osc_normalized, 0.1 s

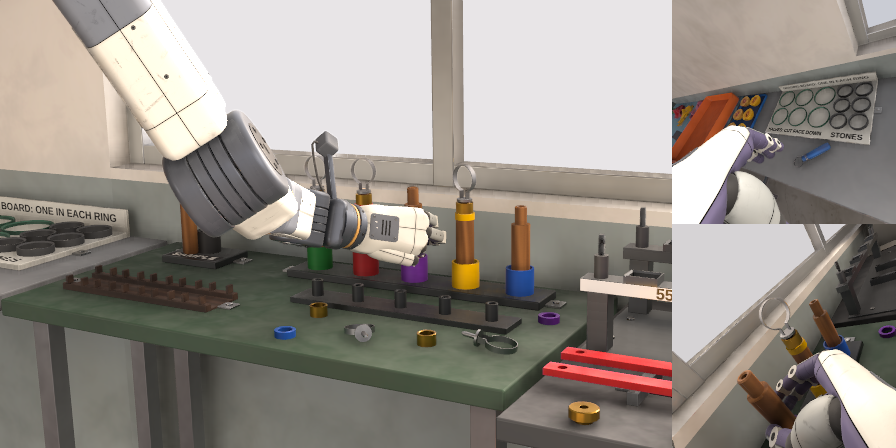R 441 -702 881, 80 -46 -38, -50 -87 0, 20, tips 14 28 124, 24 62 126, 6 63 126, -10 43 56, -22 41 51. L 609 -5 1147, 0 0 -100, -100 0 0, 96, tips 15 12 123, 21 -106 124, 4 -106 125, -13 -107 122, -28 -104 102. Base. Camera -955 -277 1220, 95 -21 -22, -23 -97 -3

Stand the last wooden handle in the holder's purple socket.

[-0.001, 0.004, -0.027, 0.000, 0.000, 0.000, 0.90, -0.003, -0.032, 0.009, 0.004, 0.023, 0.004, 0.001, 0.016, 0.005, 0.000, 0.000, 0.000, 0.000, 0.000, 0.000, 0.000, 0.000, 0.000, 0.000, 0.000, 0.000, -1.00, 0.000, 0.000, 0.000, 0.000, 0.000, 0.000, 0.000, 0.000, 0.000, 0.000, 0.000, 0.000, 0.000, 0.000, 0.000, 0.000, 0.000, 0.000]
